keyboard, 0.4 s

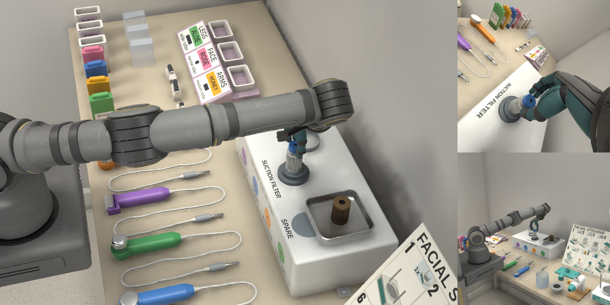R 117 878 923, 0 100 0, -25 0 97, 34, tips 12 16 104, 18 63 105, 3 63 105. Base. Camera 960, -1 70 72, 100 1 0

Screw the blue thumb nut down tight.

> x9 thumb 0 5 0 index 0 -3 0 middle 0 -4 0
